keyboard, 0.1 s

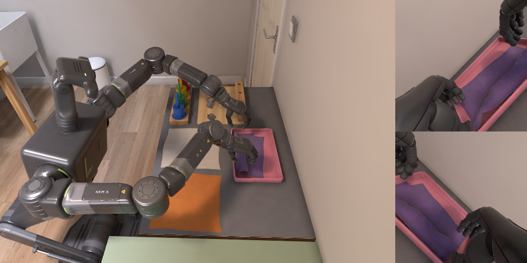R 146 812 741, 12 99 2, 98 -12 15, 37, tips 15 21 124, 21 73 126, 4 73 125, -13 74 122, -28 76 110. L 152 812 940, 12 99 -3, -95 12 28, 40, tips 15 -19 124, 21 -74 126, 4 -74 125, -13 -74 122, -27 -76 110. Base. Camera 891, -2 67 74, 100 4 0

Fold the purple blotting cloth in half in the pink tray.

R> a2 r8 z8 L> a2 r8 z5
